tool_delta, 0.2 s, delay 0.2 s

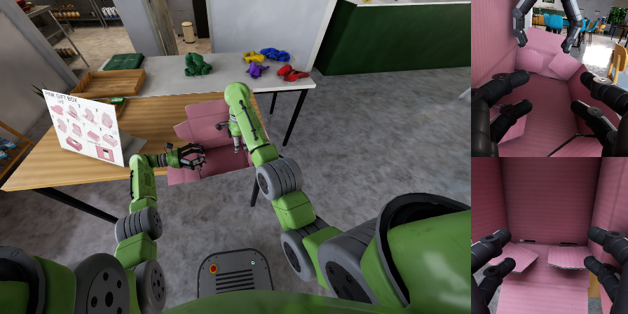R 7 554 495, -1 100 4, -30 -4 95, 80, tips 18 -48 147, 18 48 146, -18 48 147, -18 -48 146. L -156 575 439, 97 7 25, 25 -9 -96, 53, tips 19 40 147, 18 -29 147, -18 -27 146, -18 33 147. Base. Camera 1473, 0 80 59, 100 0 0

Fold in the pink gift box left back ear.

R474495473492499467501t500500500i500500500m500500500r500500500 L495497501500501499477t500487500i500508499m500506501r500490500 B500500500
